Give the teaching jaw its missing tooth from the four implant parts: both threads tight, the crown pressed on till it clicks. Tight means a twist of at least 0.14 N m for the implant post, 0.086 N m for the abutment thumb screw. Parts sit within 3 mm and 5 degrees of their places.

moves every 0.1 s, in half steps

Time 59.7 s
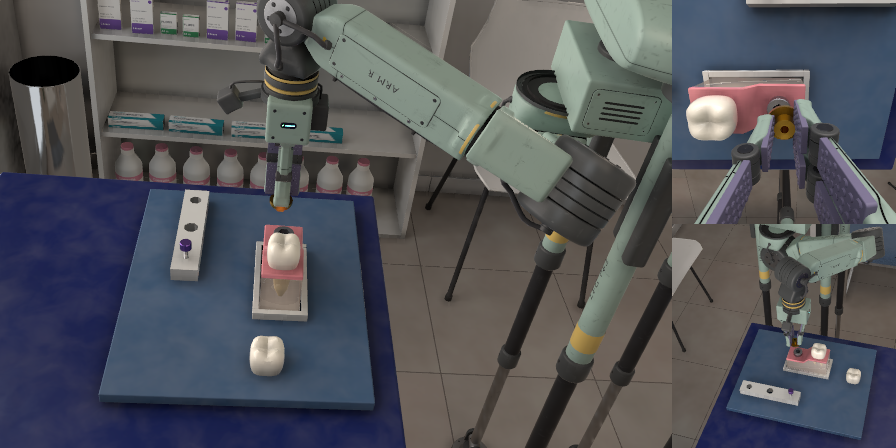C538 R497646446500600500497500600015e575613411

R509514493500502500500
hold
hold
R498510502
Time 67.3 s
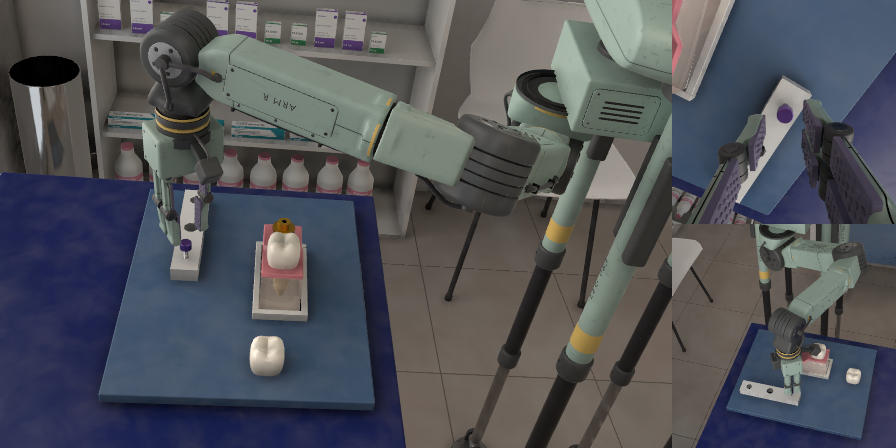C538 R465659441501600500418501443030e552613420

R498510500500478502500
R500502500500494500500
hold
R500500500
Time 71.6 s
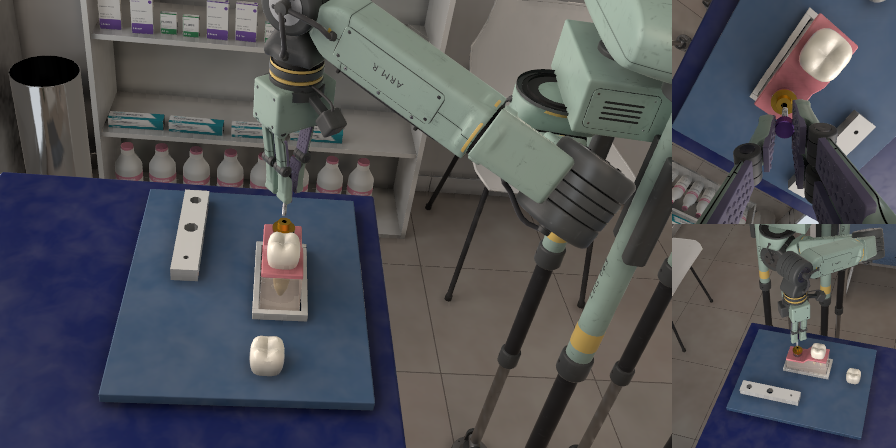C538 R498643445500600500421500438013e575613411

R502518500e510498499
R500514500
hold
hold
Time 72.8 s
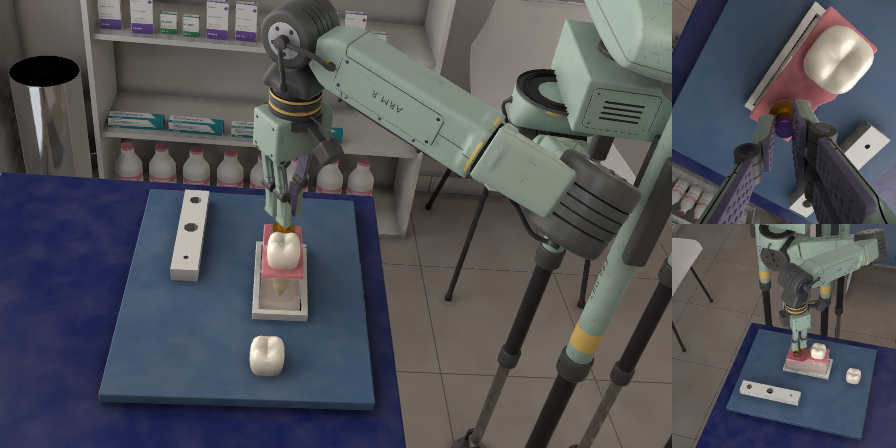C538 R498652445500600500421500438013e577616409

R500512500
hold
hold
R500504498500548500500e498508498
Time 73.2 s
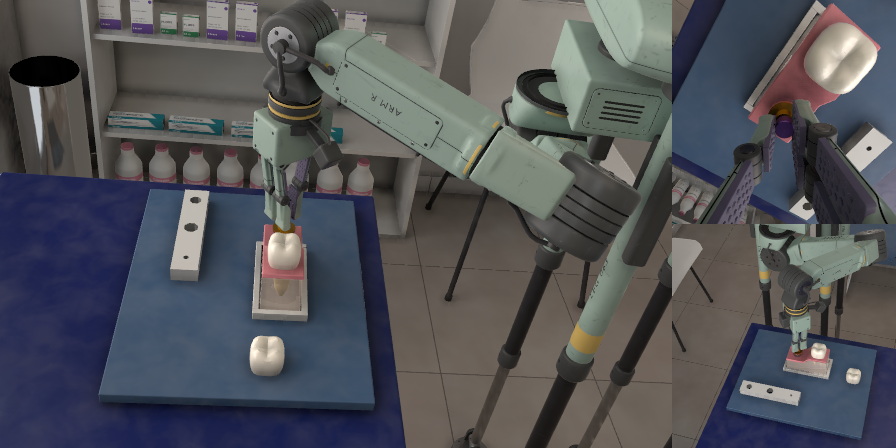C538 R498653445500600500419500441013e577616409

R500504498500596500500e498512496
R500504498500618500500
R500504498500620502500e498510496
R498504498500622502500e502498500
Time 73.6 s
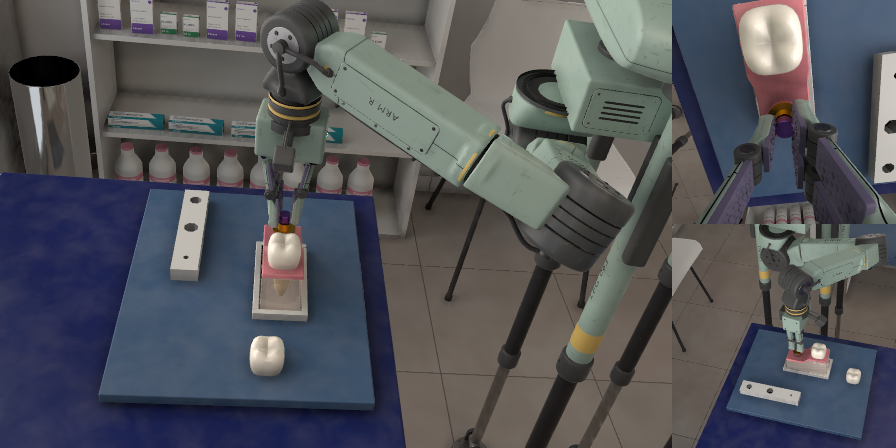C538 R498653445500600500402500521013e576619408

R498504500500620500500e502498500
R498504500500620500500e502498500
R498504500500620500500e498506498
R498504500500622500500e500504498
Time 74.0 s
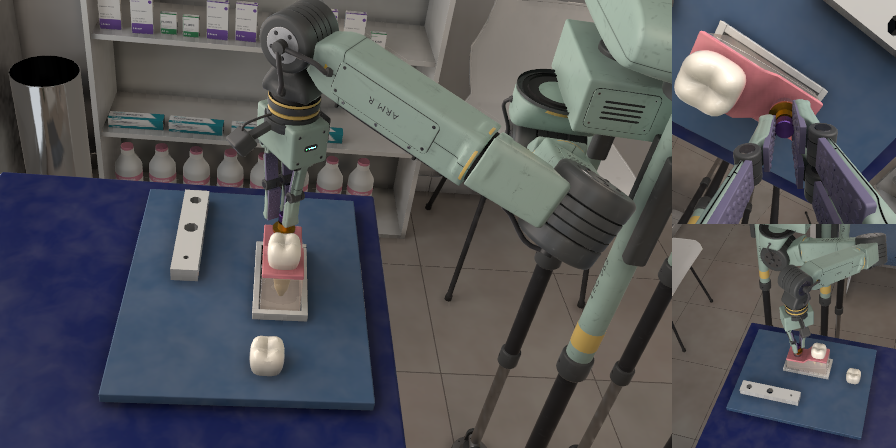C538 R498653445500600500453500588013e576618408

R498502500500622500500e498508498
R498502500500620500500e502500500
R498504500500624500500e500502500
R498504500500622500500e502502498
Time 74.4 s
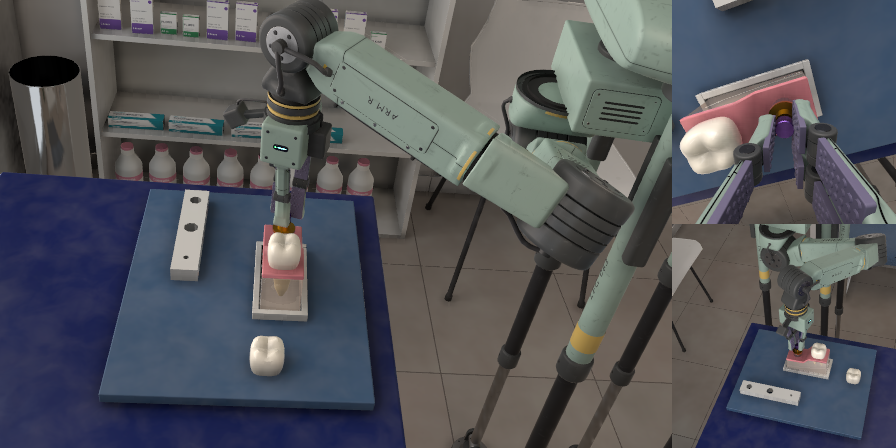C538 R498653445500600500538500593013e575619408

R498504500500622500500e504500498
R498504500500618500500e500504498
R500504500500622500500e500502500
R500504500500620500500e498506498
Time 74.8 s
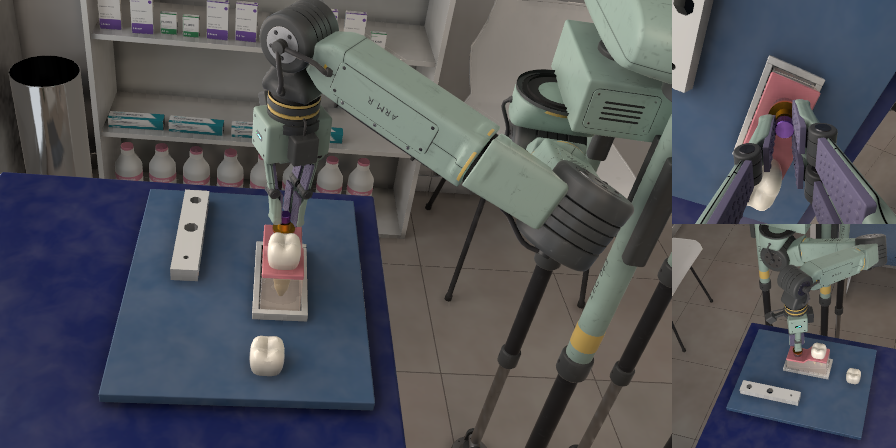C538 R498653445500600500595500532013e575619408

R500504500500622500500e502498500
R500504500500622500500e500500500
R500504500500620500500e502498500
R500504498500620500500e502498500
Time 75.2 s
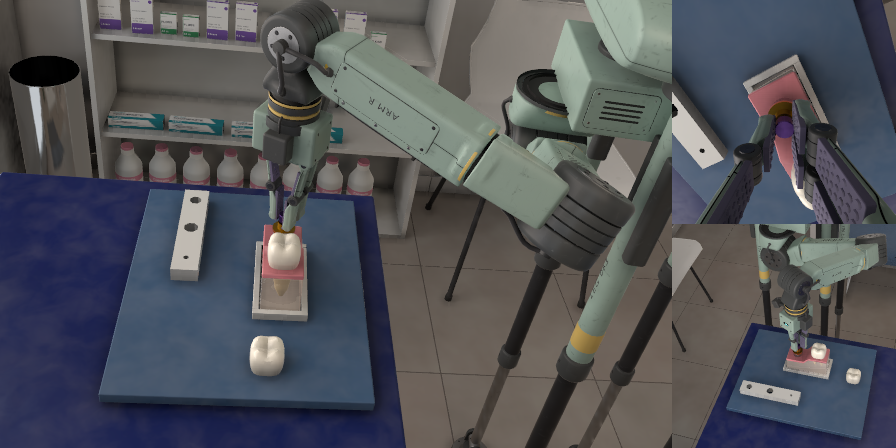C538 R498653445500600500585500448013e575619408

R500504498500620500500e500502500
R500504498500620500500e498504500
R500504498500622500500e494506500
R500504498500620500500
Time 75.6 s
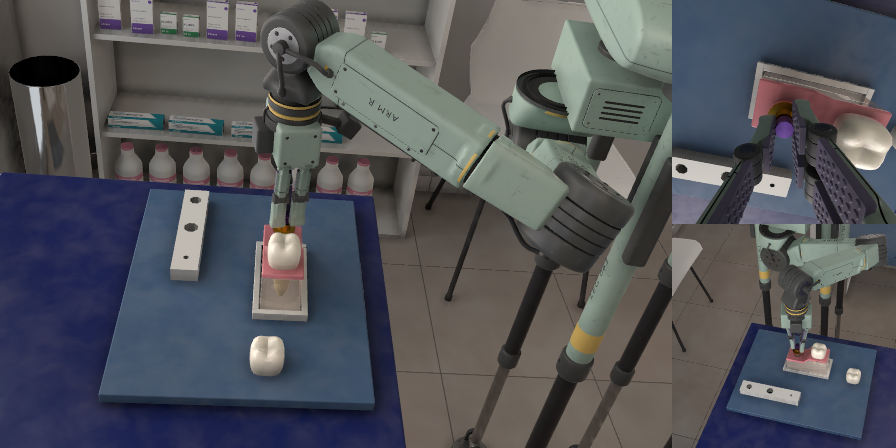C538 R498653445500600500515500401013e575619408

R500504498500614500500e488522495
R500504498500572500500
hold
hold
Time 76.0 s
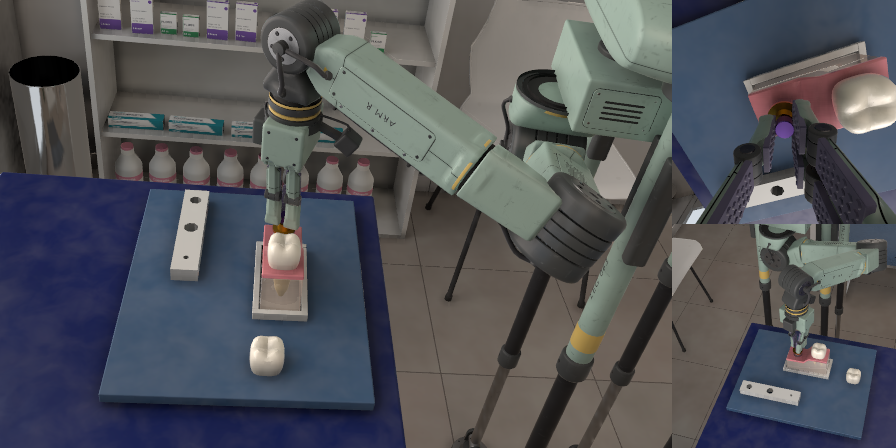C538 R498653445500600500473500404013e574623407

R498502500498500500500
hold
R498504498500500500510
hold
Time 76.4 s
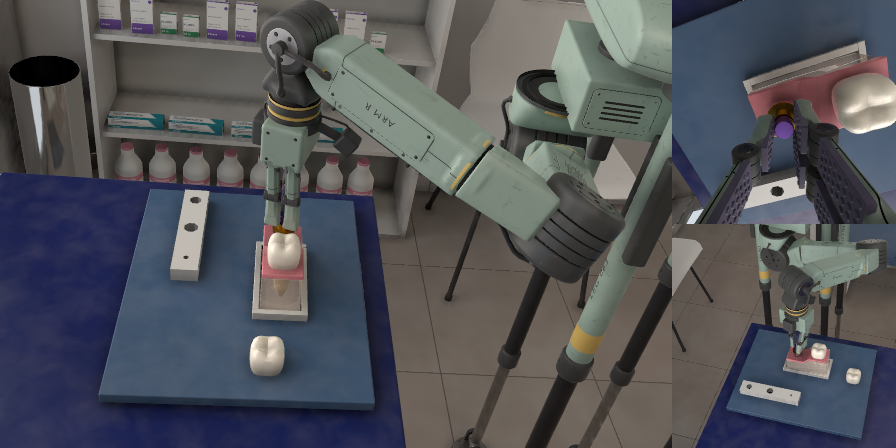C538 R498654445500600500472500404018e574623407

hold
hold
R502498502498492500500
R500498502500454500500e510474507
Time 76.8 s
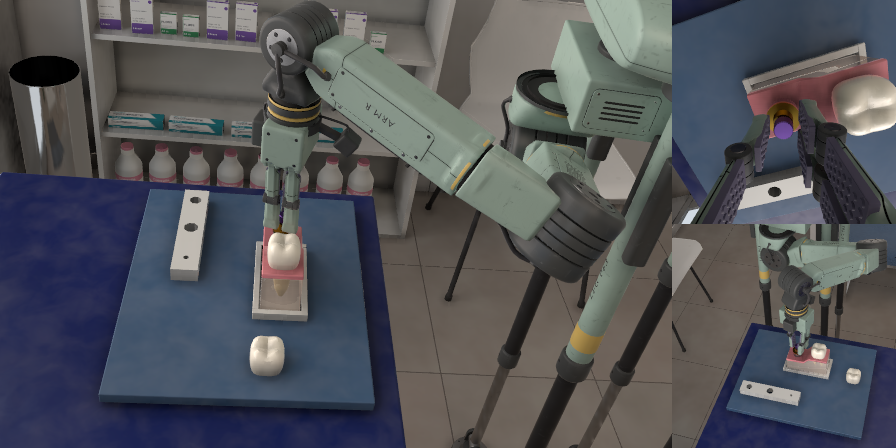C538 R498654445500600500478500402023e574622407

R500498500500414500500
R500498498500392500500
R500498500500386500500e515466511
R500498502500388500500e508484505
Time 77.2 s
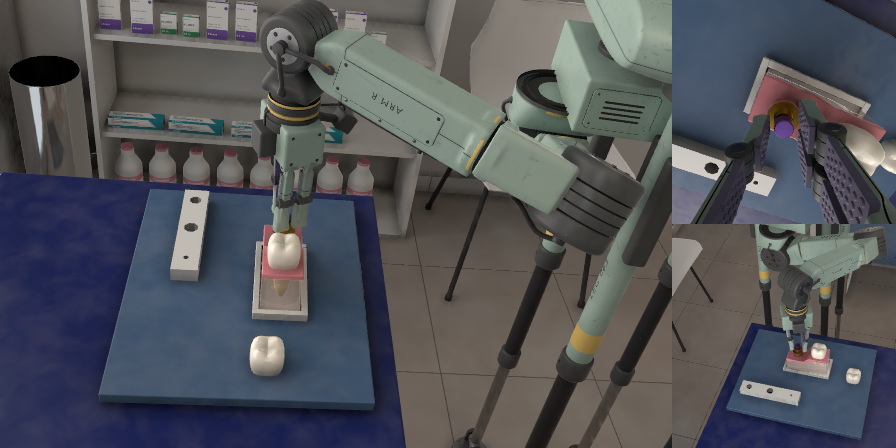C538 R498653445500600500552500415023e577614409

R500498500500386500500e502500500
R500500500500388500500e502500500
R500500500500388500500e500504498
R500500500500386500500e502500498
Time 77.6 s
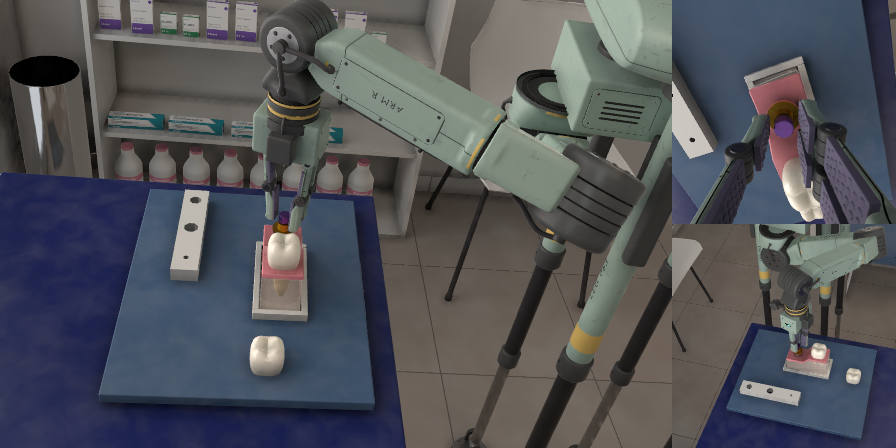C538 R498653445500600500598500480023e577614410

R500500500500388500500e500502498
R500500500500386500500e502500500
R500500500500388500500e502500500
R500500500500384500500e500502500
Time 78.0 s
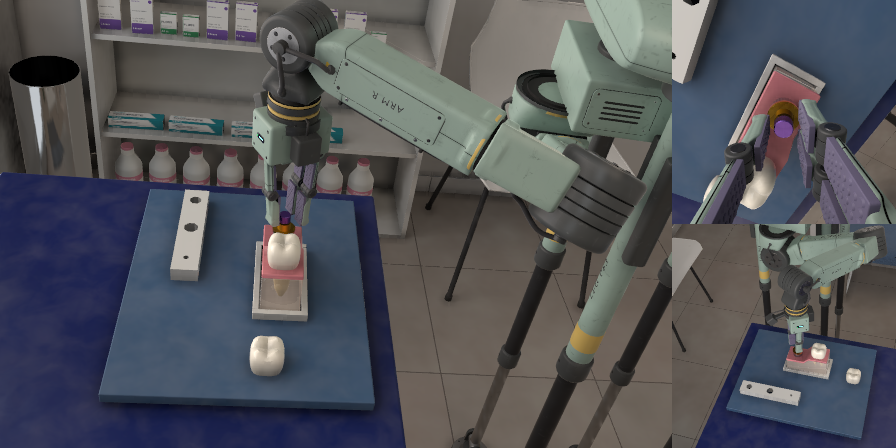C538 R498653445500600500581500559023e578614410

R500500500500388500500e500500500
R500500500500388500500e500500500
R500500500500386500500e500500500
R500500500500388500500e498504498
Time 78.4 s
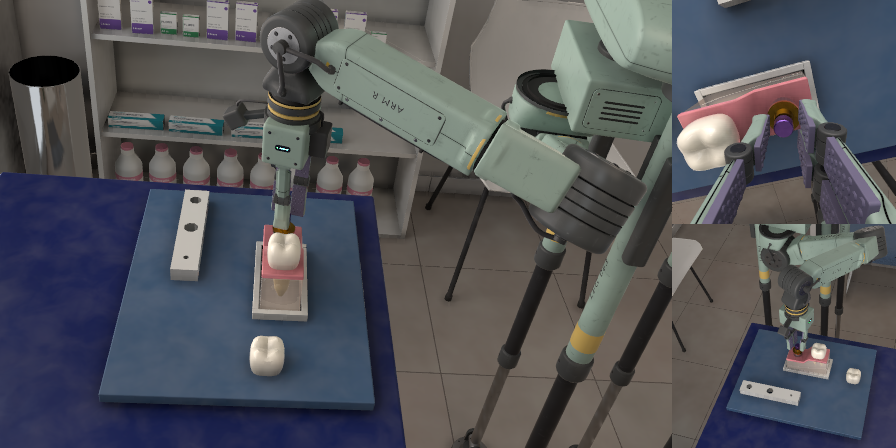C538 R498653445500600500511500599023e578614410

R500500500500388500500e500498500
R500500500500388500500e500500500
R500502500500386500500e500498502
R500500500500386500500e500500500
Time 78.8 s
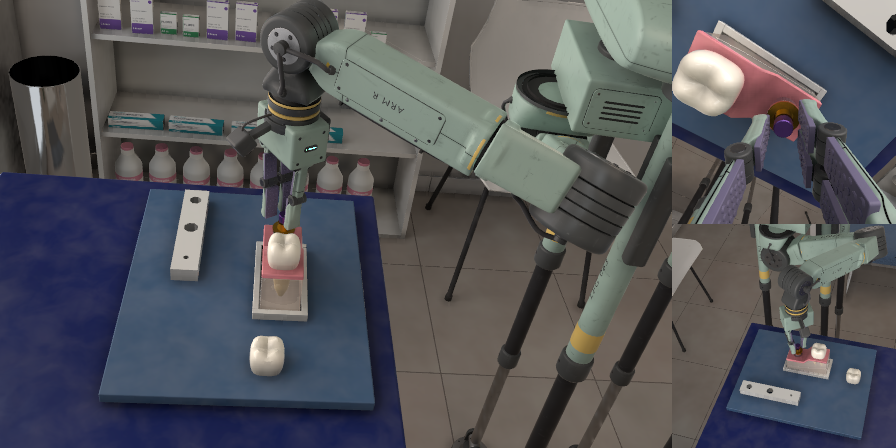C538 R498653445500600500436500577023e578614409

R500500500500388500500e498502500
R500500500500386500500e500498502
R500500500500384500500e498504500
R500500500500388500500e500500500
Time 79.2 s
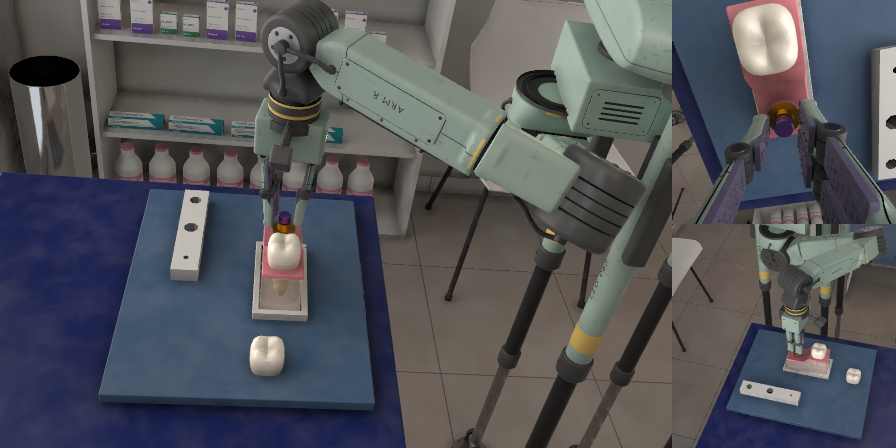C538 R498653445500600500400500505023e578614410

R500500500500386500500e498500500
R500500500500386500500e500498500
R500500500500396500500e498500500
R500500500500434500500
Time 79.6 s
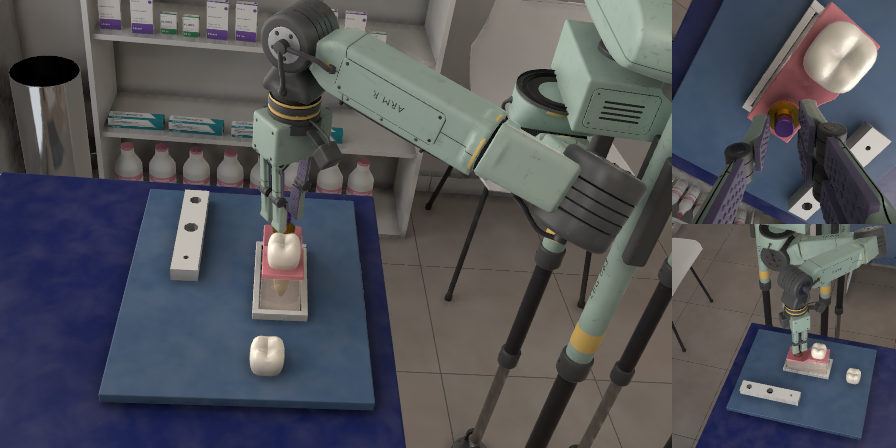C538 R498653445500600500425500434023e578614409

hold
R500500500500496500500
hold
R500500500500500500477
hold
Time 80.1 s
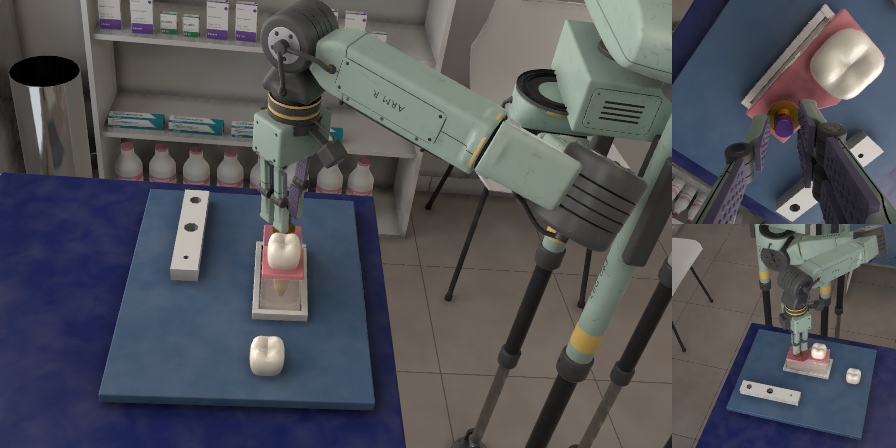C538 R498653445500600500428500430021e578613410

hold
hold
hold
hold
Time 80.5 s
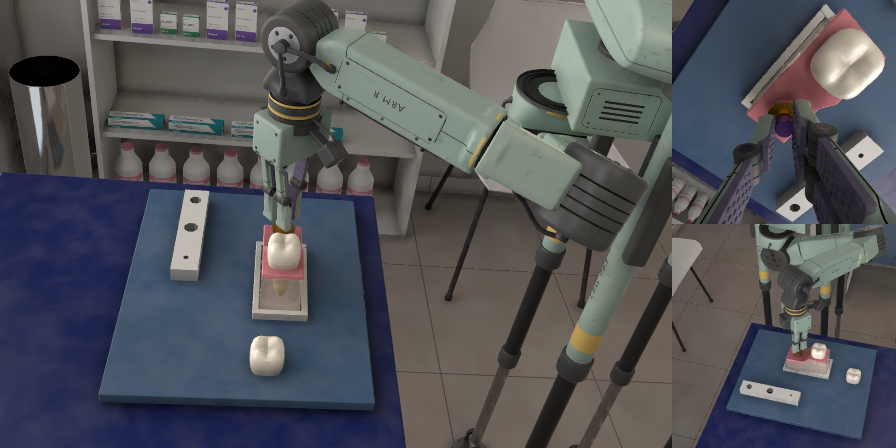C538 R498653445500600500428500430013e578613410

hold
hold
R500500500500508500500e496510496
R500500500500546500500e489526491
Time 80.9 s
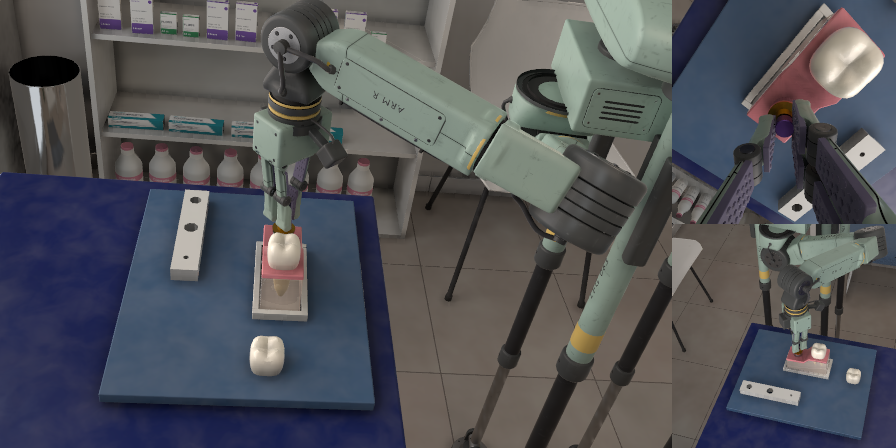C538 R498653445500600500424500435013e578614409

R500500500500586500500
R500500500500606500500e492518495
R500500500500614500500e494512498
R500500500500612500500e500500500
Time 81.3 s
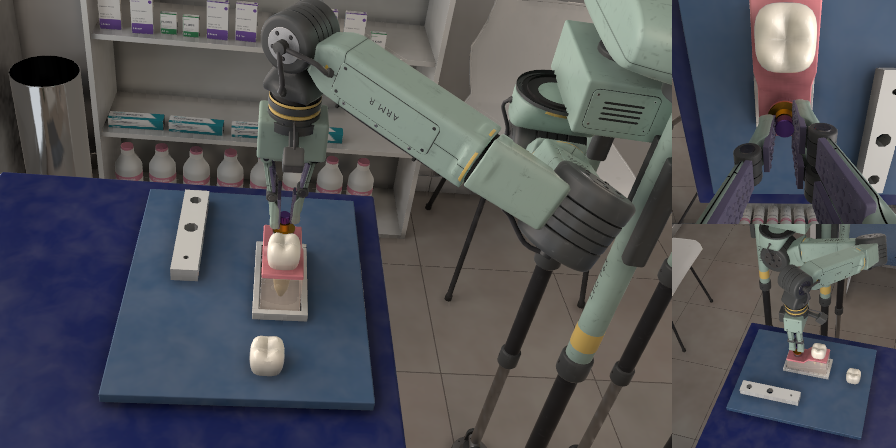C538 R498653445500600500400500505013e576619408

R500500498500612500500e500500500
R502500498500614500500e504496500
R502500498500614500500e500502500
R500500500500614500500e500498500
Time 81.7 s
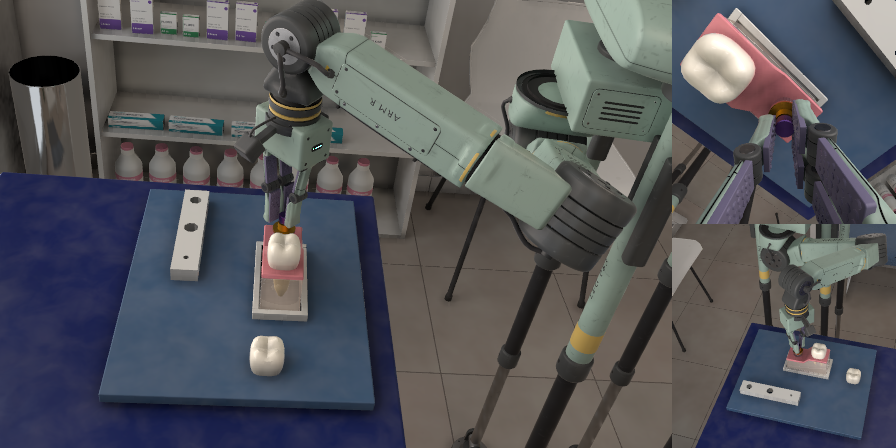C538 R498653445500600500436500577013e576619408

R500500500500614500500e496504500
R500500498500614500500e498500500
R500500498500614500500e502496502
R498500498500614500500e500498500
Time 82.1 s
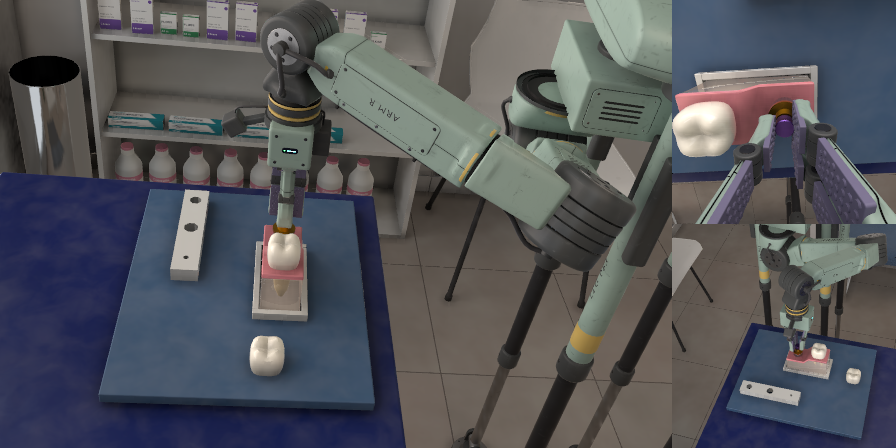C538 R498653445500600500513500599013e576619408

R498500498500614500500e498500500
R498500500500612500500e498502500
R500500500500614500500e504494502
R500500500500612500500e498502500
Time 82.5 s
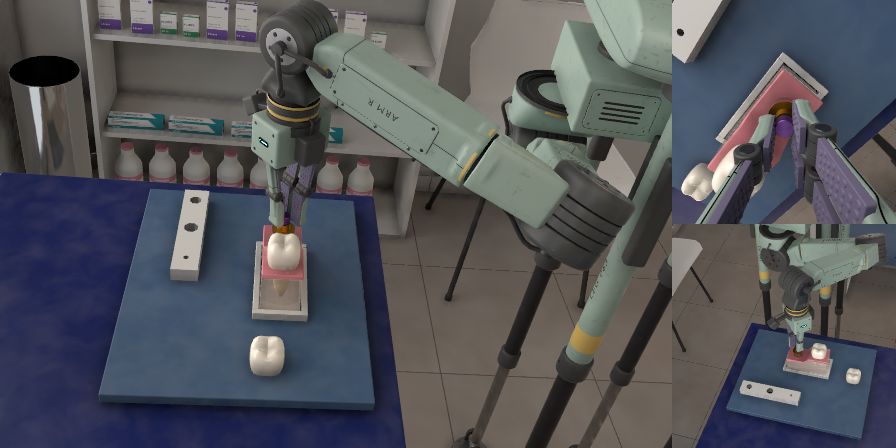C538 R497653445500600500581500558013e576619408

R500500500500612500500e502498500
R498500500500612500500e496506498
R498500500500612500500e500498500
R498500500500616500500e496508498
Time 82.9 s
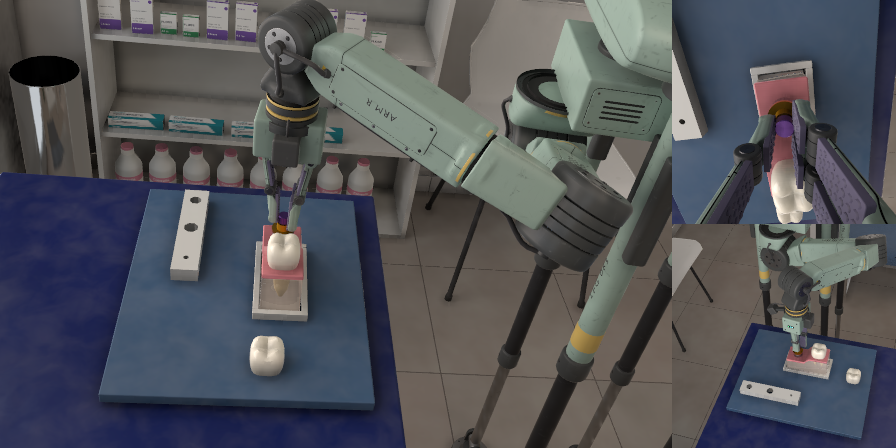C538 R497654445500600500598500480013e575619408

R500500500500614500500e502498500
R500500500500612500500e502498500
R500500500500612500500e504494502
R500500500500614500500e500506498
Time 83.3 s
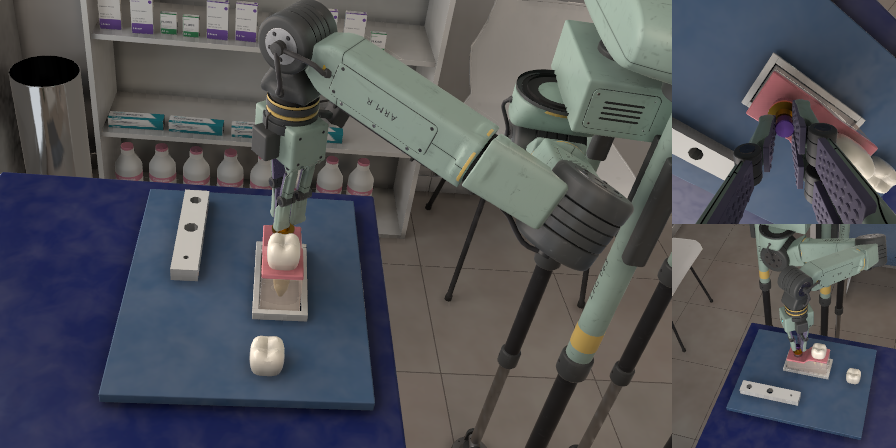C538 R497654445500600500552500415013e575619408

R500500500500612500500e500500500
R500500500500612500500
R500500500500606500500e488526493
R500500500500566500500
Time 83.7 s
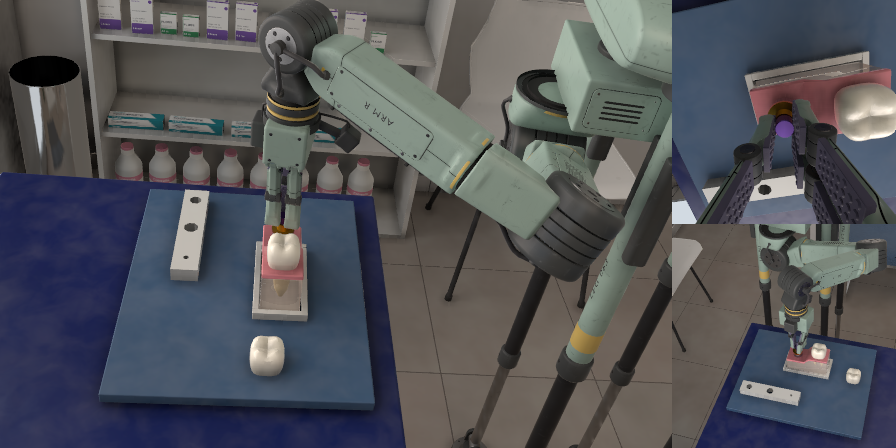C538 R497654445500600500478500402013e574622407

R500500500500526500500
hold
hold
R500500500500500500510
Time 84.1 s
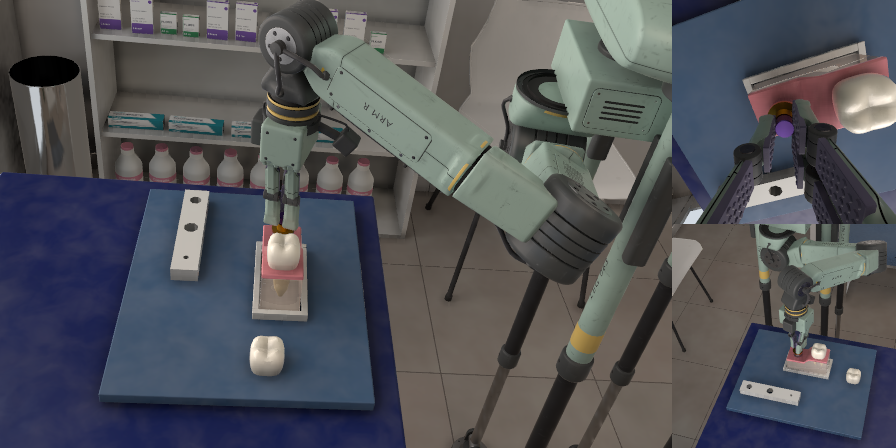C538 R497654445500600500474500404013e573623407

hold
hold
hold
R500500500500492500500
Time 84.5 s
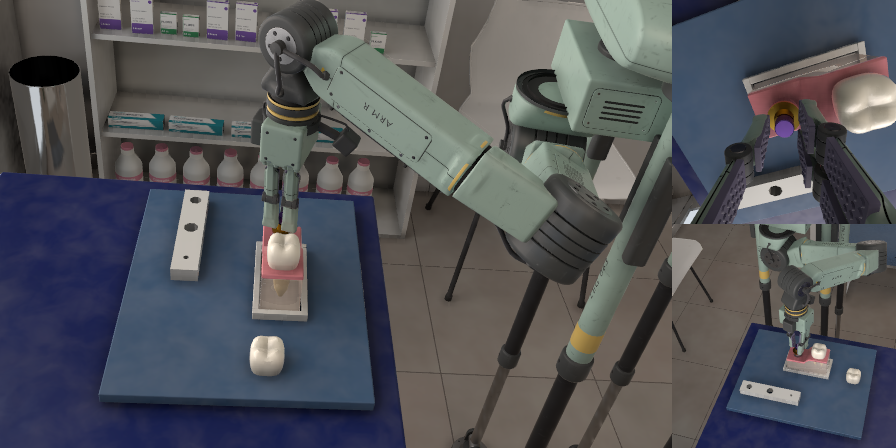C538 R497654445500600500474500403023e573623407

R500500500500454500500
R502500500500412500500
R502498500500392500500e523456512
R502500500500390500500
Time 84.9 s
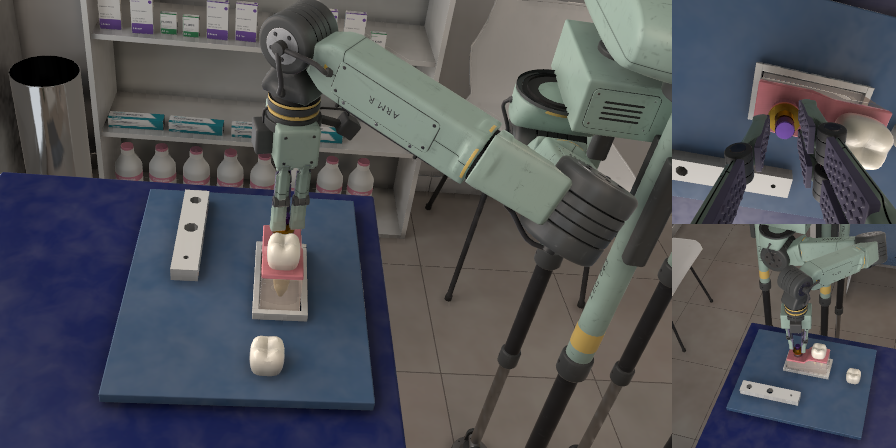C538 R498654445500600500535500406023e576618408

R500500500500386500500e512478507
R500500500500386500500e504494502
R498500500500386502500e500502498
R500500500500386502500e504496500
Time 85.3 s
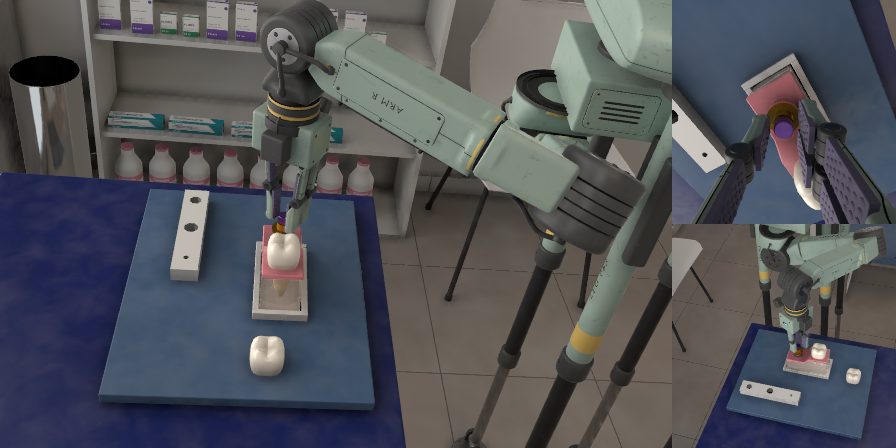C538 R498654445500600500592500462023e578614409

R500500500500388500500e502500500
R500500500500386500500e500506498
R500498500500386500500e500500500
R500500500500386500500e500500500
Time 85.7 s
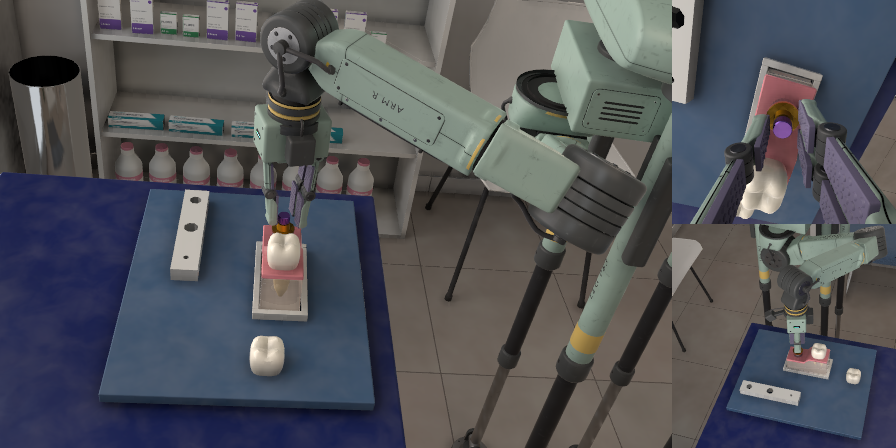C538 R498653445500600500591500541023e578614410

R500500500500386500500e502494502
R500500500500386500500e498504498
R500500500500386500500e500502498
R500500500500386500500e500506498
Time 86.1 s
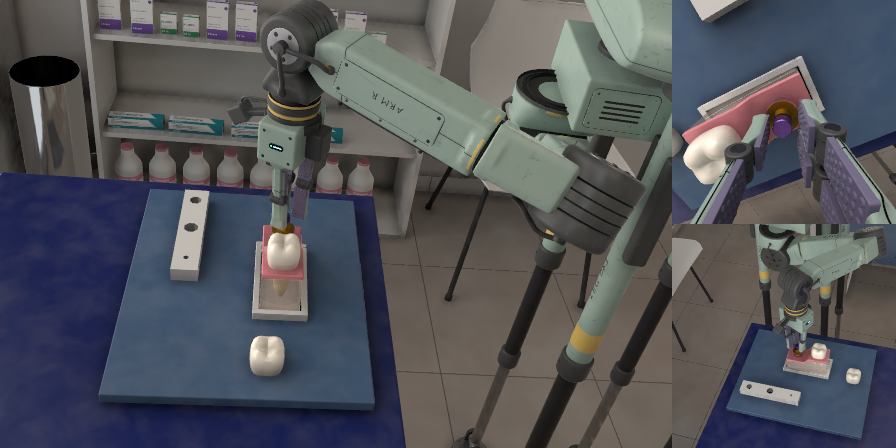C538 R498654445500600500532500595023e577614409

R500500500500388500500e502500500
R500500500500386500500e502498500
R500500500500388500500e500500500
R500500500500388500500e502498500
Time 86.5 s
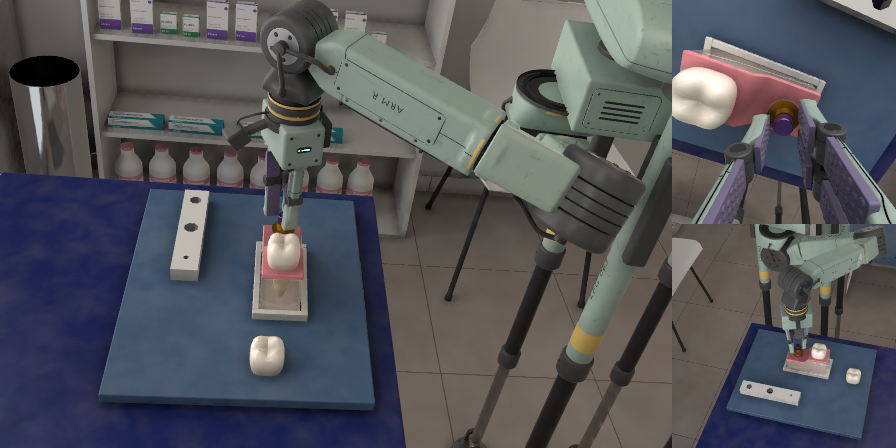C538 R498654445500600500452500588023e578614410

R500500500500386500500e500500500
R500500500500388500500e500500500
R500500500500388500500e498506498
R500500500500388500500e500498500
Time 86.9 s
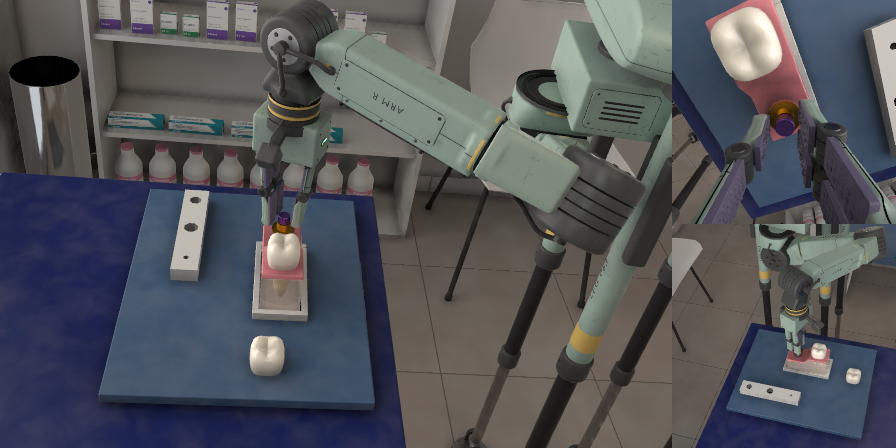C538 R498653445500600500403500525023e578614409

R500500500500386500500e500500500
R500500500500388500500e504498500
R500500500500388500500e500498502
R500500500500394500500e500498500
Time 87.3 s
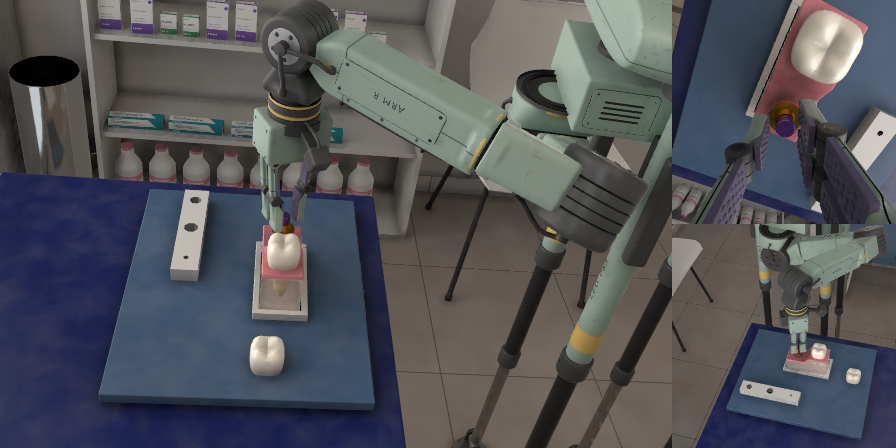C538 R498654445500600500416500446023e578614410

R500500500500432500500
hold
R500500500500496500500
hold
hold
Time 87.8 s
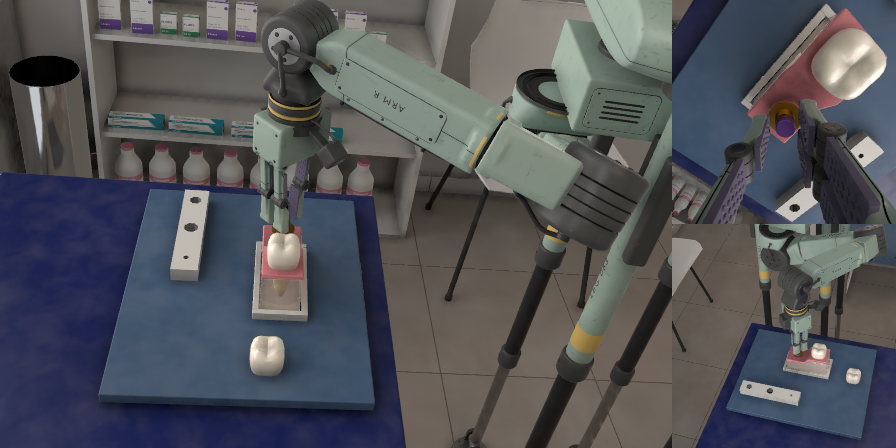C538 R498654445500600500428500430023e578613410

R500500500500500500477
hold
hold
hold
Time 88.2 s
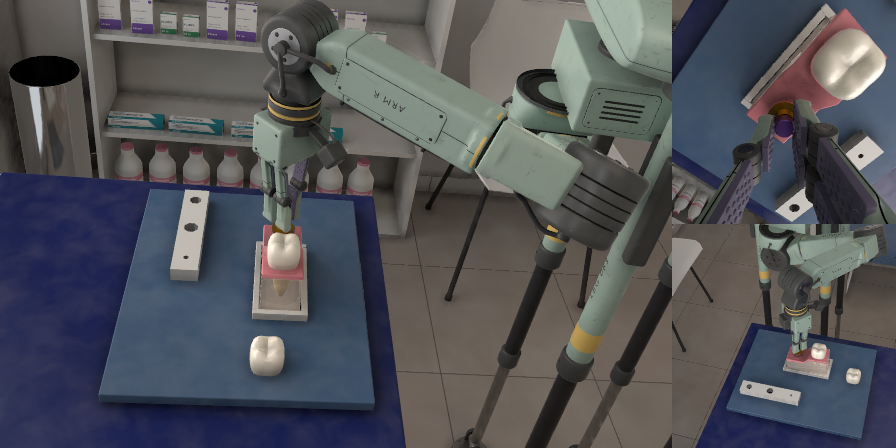C538 R498654445500600500429500430014e578613410

hold
hold
hold
hold
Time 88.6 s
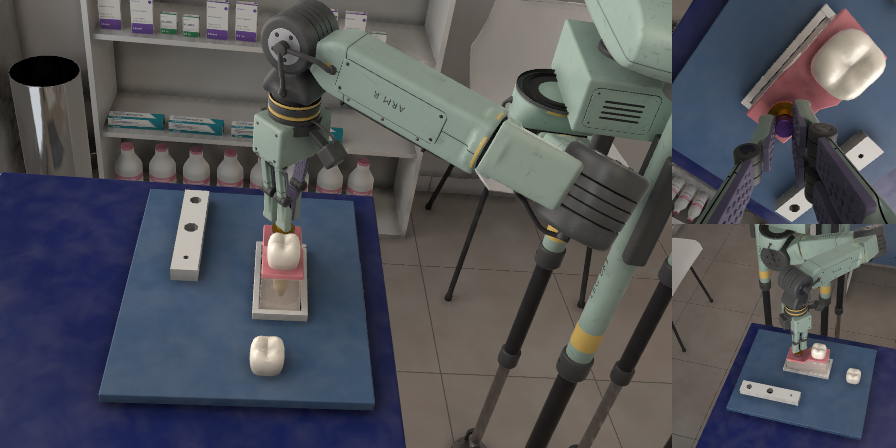C538 R498654445500600500429500430013e578613410

R500500500500508500500
R500500500500546500500e488524493
R500500500500588500500
R500500500500610500500e487530491
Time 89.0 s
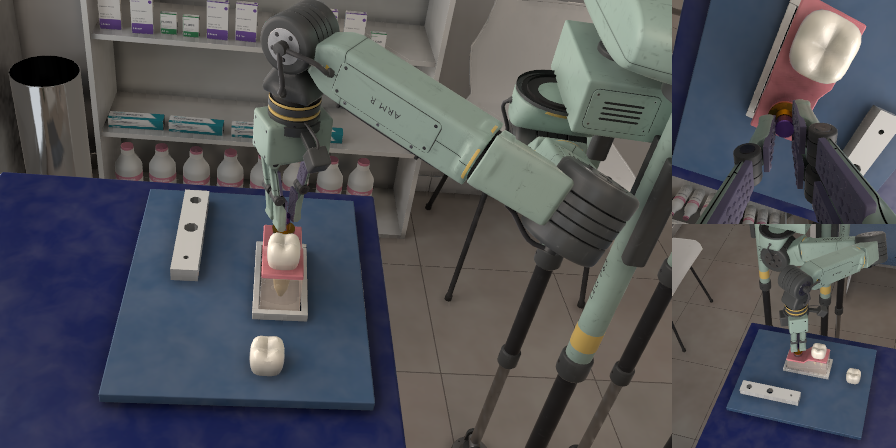C538 R498654445500600500406500466013e576618408

R500500500500612500500e494512496
R502500500500612500500e500500500
R502500500500612500500e498502500
R500500500500612500500e502494502
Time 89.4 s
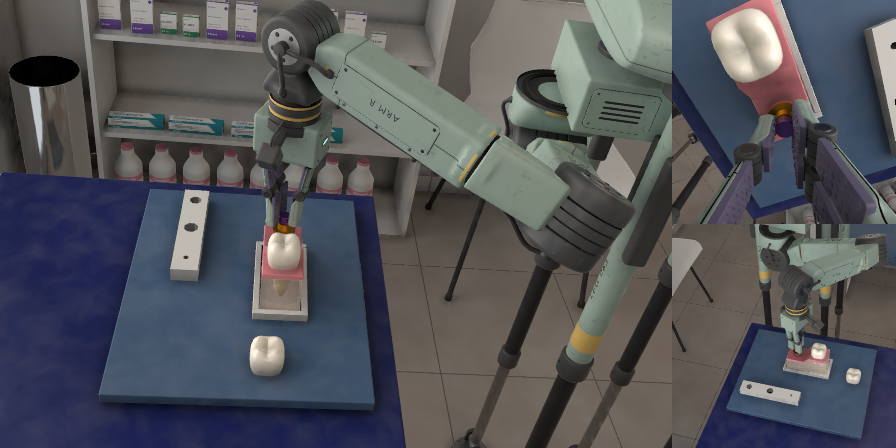C538 R498654445500600500410500544013e576619408

R500500500500614500500
R500500500500614500500e500500500
R500500500500614500500e502494502
R500500498500614500500e504492502
